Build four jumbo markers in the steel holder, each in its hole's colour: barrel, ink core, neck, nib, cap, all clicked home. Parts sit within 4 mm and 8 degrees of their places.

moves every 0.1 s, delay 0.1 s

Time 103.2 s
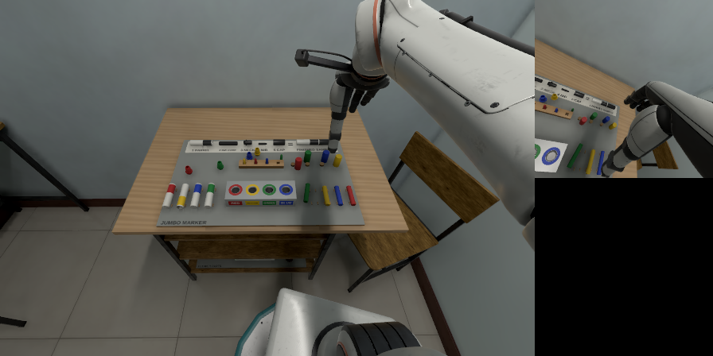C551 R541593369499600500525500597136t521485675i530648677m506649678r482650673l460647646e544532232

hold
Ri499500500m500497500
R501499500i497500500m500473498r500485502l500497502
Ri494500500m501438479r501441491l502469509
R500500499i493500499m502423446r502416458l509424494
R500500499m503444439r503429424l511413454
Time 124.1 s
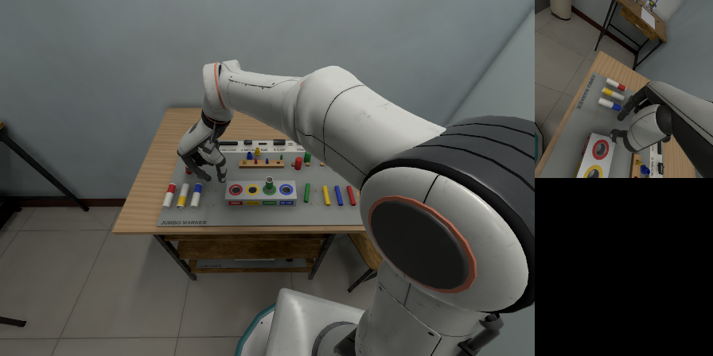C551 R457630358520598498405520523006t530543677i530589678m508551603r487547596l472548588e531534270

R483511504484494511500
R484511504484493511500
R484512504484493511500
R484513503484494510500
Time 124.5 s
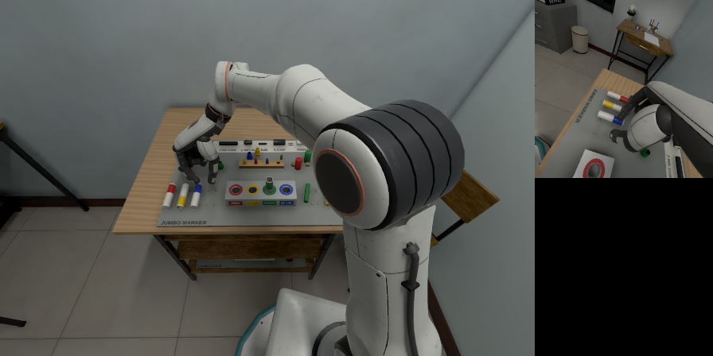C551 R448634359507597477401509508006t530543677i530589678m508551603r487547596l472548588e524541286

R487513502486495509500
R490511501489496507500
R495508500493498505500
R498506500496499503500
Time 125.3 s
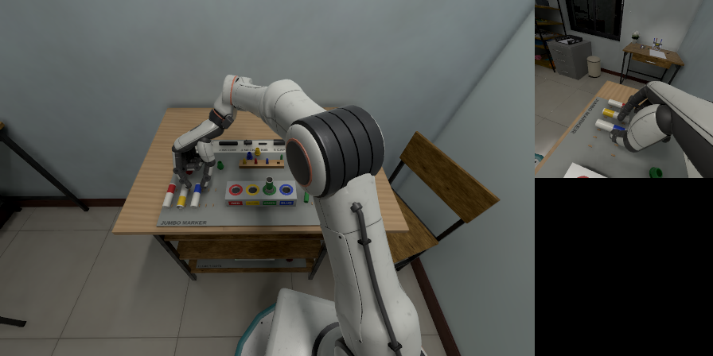C550 R444636365497590457400496499006t530543677i530589678m508551603r487547596l472548588e521549308

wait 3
R500499498
hold
R500498498
hold
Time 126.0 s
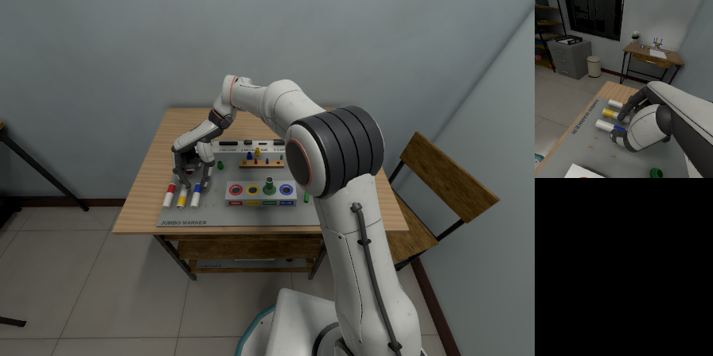C550 R444636365497590457400496499006t530543677i530589678m508551603r487547596l472548588e521549308

hold
R502503500
R502507501501501501500
R502511500
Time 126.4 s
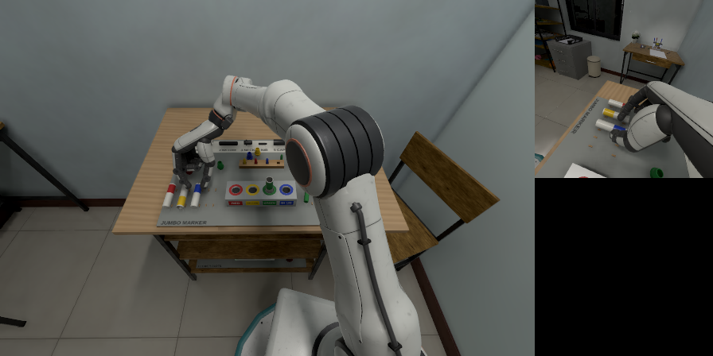C550 R444637365497590457400496499006t530543677i530589678m508551603r487547596l472548588e521549308

R501513500
R501512499
R500508499
R500504499
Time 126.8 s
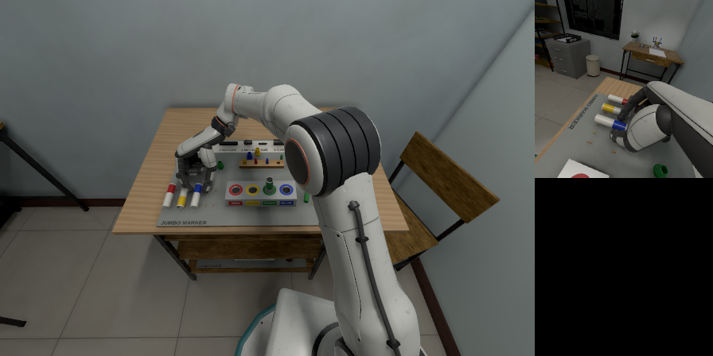C550 R444642365496591458400495500006t530543677i530589678m508551603r487547596l472548588e521550309

Rt500501500
Rt499502500
R501501498t498502499
Rt497503499
Rt499503499
Rt501502499
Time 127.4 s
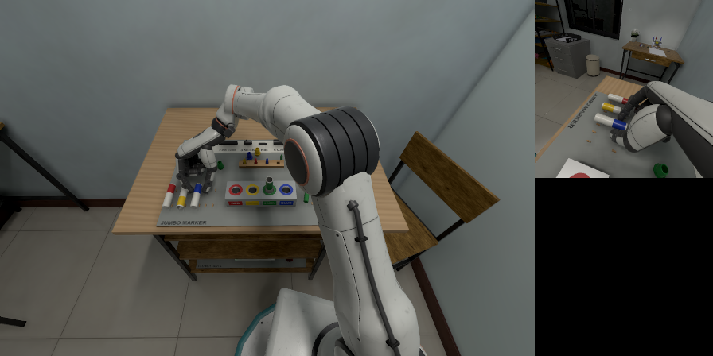C551 R446646362496591458400496500005t531544677i530589678m508551603r487547596l472548588e522553306

R500501499t502502500
Rt503500500i500495500
Rt501510501
Rt500508501
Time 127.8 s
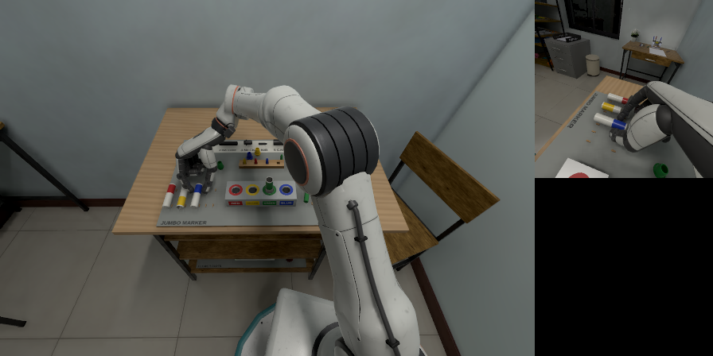C551 R446646362496591458400496500003t533545677i530587678m508551603r487547596l472548588e522553306

Rt499507501
Rt498513498i499497499
Rt498515497i499495499
Rt498516495i499493498
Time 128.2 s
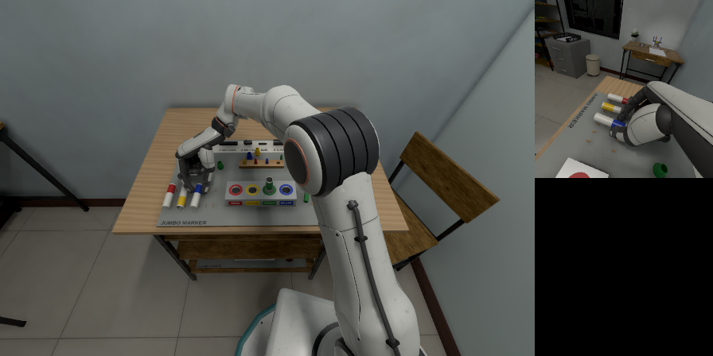C551 R446646362496591458400496500000t533549679i530586679m508551603r487547596l472548588e522553306

Rt497510496i499491497
Rt497504497i500488496
Rt497502498i500487496
Rt498504497
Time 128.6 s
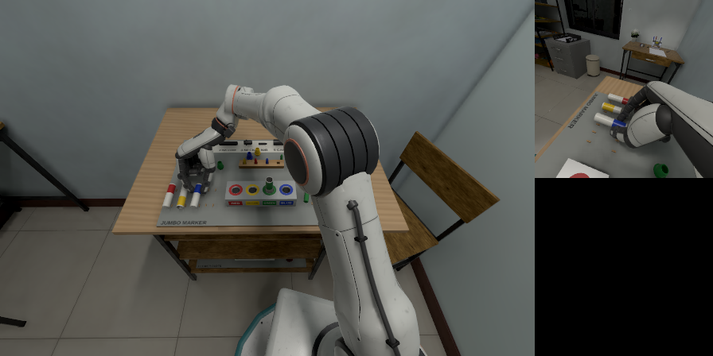C551 R446646362496591458400496500000t532549677i530585678m508551603r487547596l472548588e522553306

Rt499507497i500488496
Rt500511497
R502499499t500515497i499490497
R502493499t500515498i498491497
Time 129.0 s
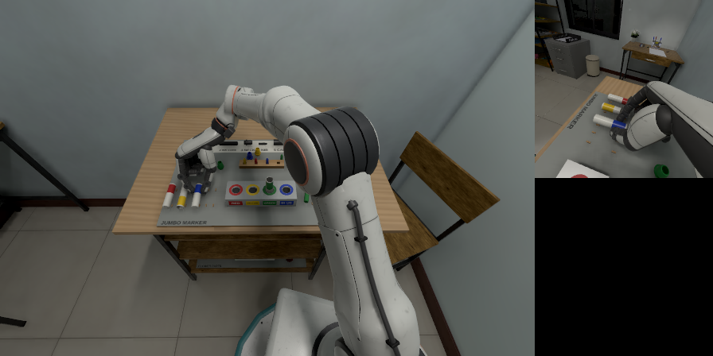C550 R444643365496591458400495500000t532547677i531584678m508551603r487547596l472548588e521551310

R502486498501501499500t501514498
R507480497504504496500t501515498i498490497
R513478496507507493500t502516497
R518477496509509491500t502517495i500489496
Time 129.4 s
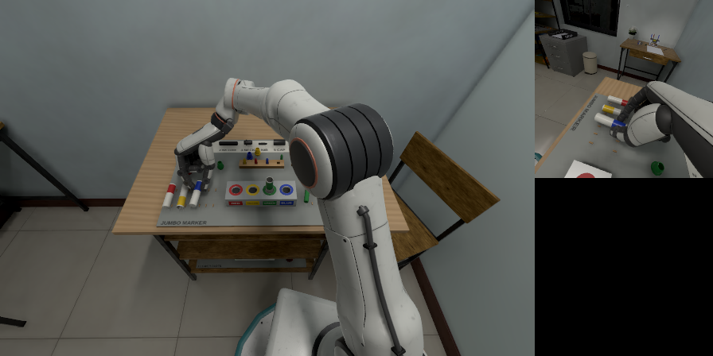C550 R446637365498592461400499504000t532550679i528585678m508551603r487547596l472548588e522547306

R521477495510510490500
R523478495511511489500
R523478495511511488500
R523479495510511488500
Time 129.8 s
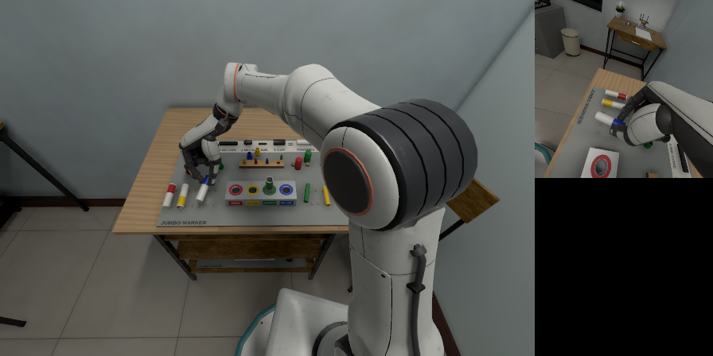C551 R457631361507597475403513522000t534551678i529587678m508551603r487547596l472548588e530539287

R523480496511511488500
R524481496511511488500
R524481495510511487500
R523481495510511487500
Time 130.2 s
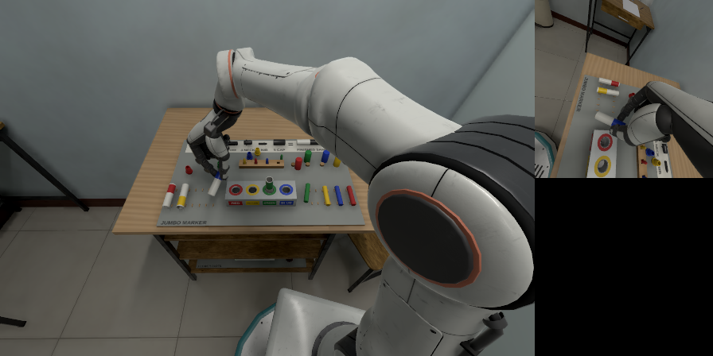C551 R463625358518597486411522539000t534551678i529587678m508551603r487547596l472548588e532534270

R523482496511511488500
R524483496511511488500
R525483496511511487500
R524483496510511487500
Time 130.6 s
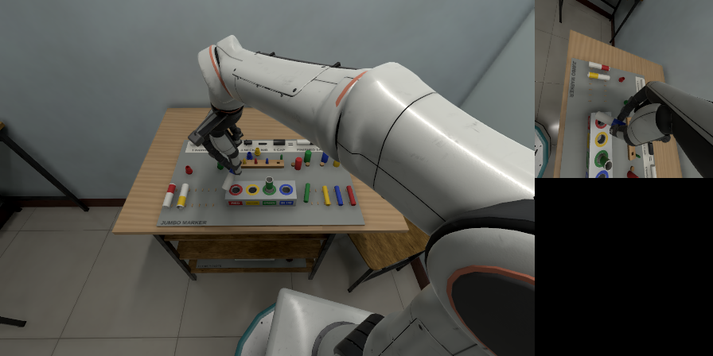C551 R476617357535594498426529561000t534551678i529587678m508551603r487547596l472548588e537531258

R524484496510511487500
R524485496510511487500
R524486497510511487500
R525487497510512487500
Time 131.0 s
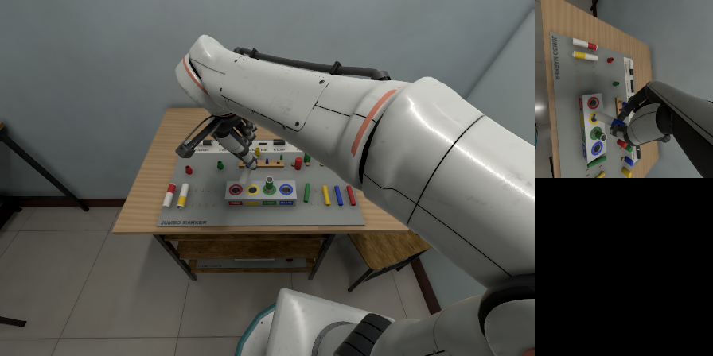C551 R487610356551586504443530577000t534551678i529587678m508551603r487547596l472548588e541531252

R526489496510512487500
R526490497510511487500
R526492497510511487500
R527496497510512487500
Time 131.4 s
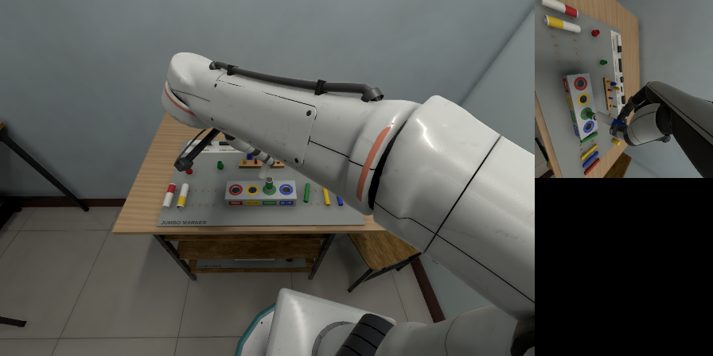C551 R499605355566575506463525589000t534551678i529587678m508551603r487547596l472548588e543531249

R527501497510512486500
R521511498510512486500
R514521499510512487500
R507528499510512487500
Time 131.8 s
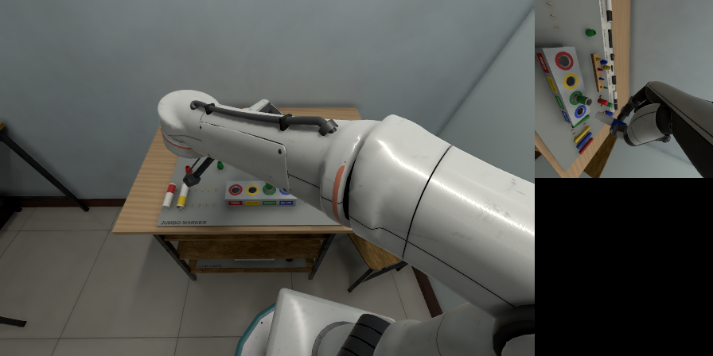C551 R509607354579562504483515597000t534551678i529587678m508551603r487547596l472548588e541531251

R501531500510511487500
R498529500508510489500
R498523500506508491500
R500515500504505494500
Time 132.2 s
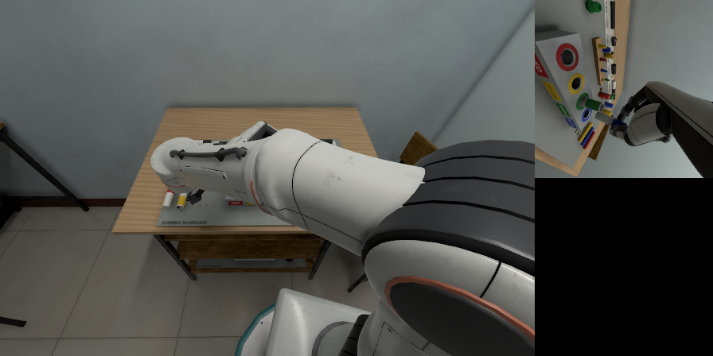C551 R513618357588548497502503600000t534551678i529587678m508551603r487547596l472548588e530532265

R501509499502503497500
R501504499501501499500
R500502500500500499500
hold
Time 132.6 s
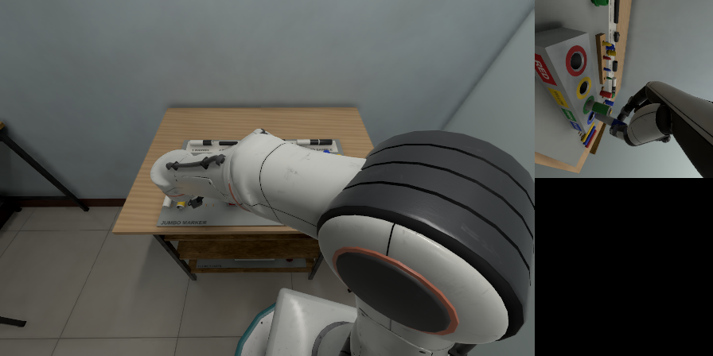C551 R513621357590544495505499600000t534551678i529587678m508551603r487547596l472548588e524534270

R501500500500500500500
hold
R501499499
hold
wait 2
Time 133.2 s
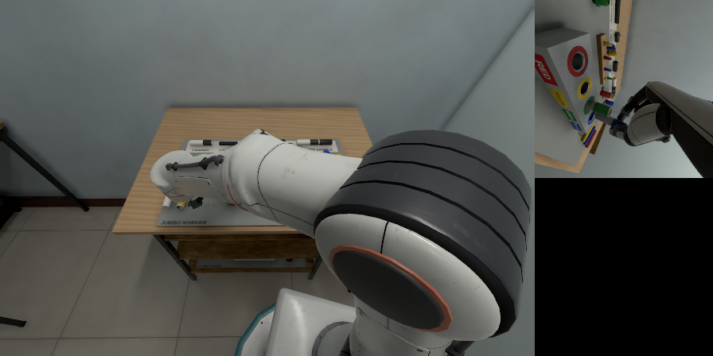C551 R510622353590544496505499600000t534551678i529587678m508551603r487547596l472548588e522535267

hold
hold
R501500500
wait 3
R501499500498500500500
R500499499496500501500
R499498499495500501500
R499498499495500501500
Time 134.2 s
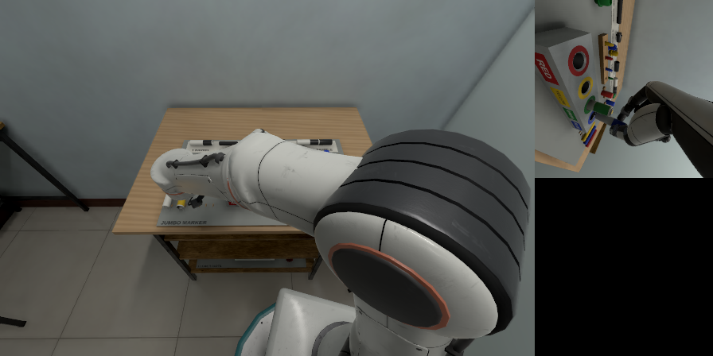C551 R512622357590544494505503600000t534551678i529587678m508551603r487547596l472548588e524535270

R500499499496500501500
R500499499496500501500
R500498499
R500499499499500501500
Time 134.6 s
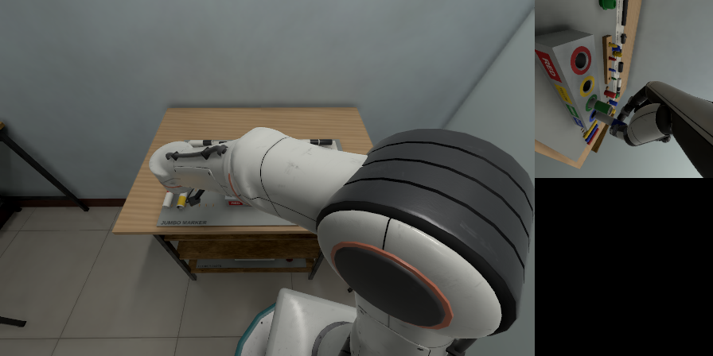C551 R510622353589544491505510599000t534551678i529587678m508551603r487547596l472548588e522535267

hold
hold
R501499500
hold
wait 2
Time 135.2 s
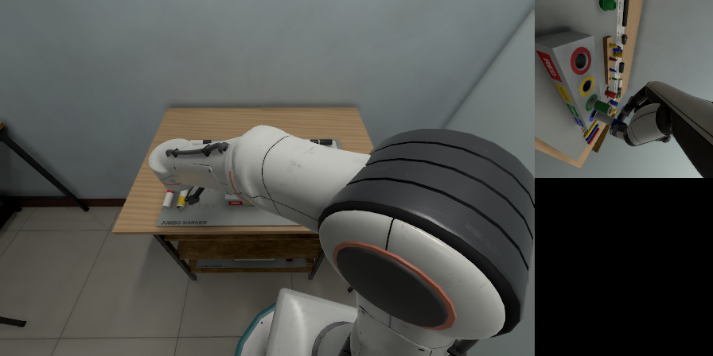C551 R509622353589545491505511599000t534551678i529587678m508551603r487547596l472548588e523535267

R501500499
R501501499499500499500
R501502499
R501503499
R501504499
